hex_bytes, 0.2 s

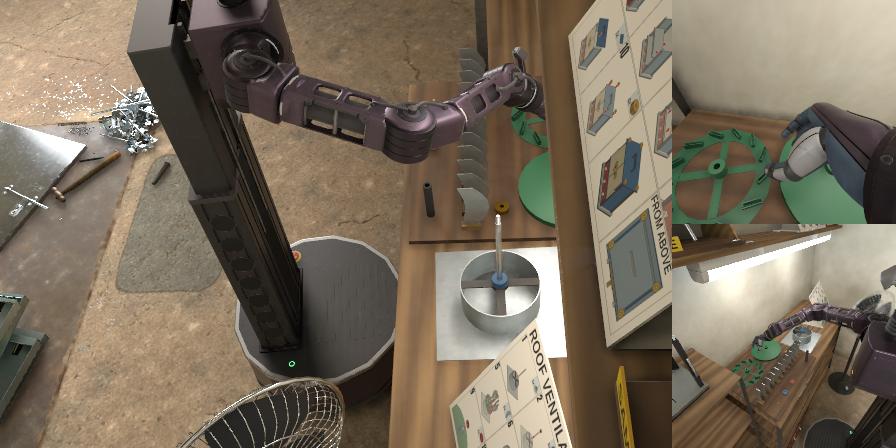R 257 1226 1213, 17 87 46, 91 3 -40, 27, tips 13 12 105, 12 67 105, 5 37 63, -8 34 56, -18 33 50. Base. Camera 1356, -14 77 62, 98 18 0

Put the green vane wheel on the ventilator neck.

8FE7229DD7BA811807A9A800800800800800800800800800800800800800800800800800800
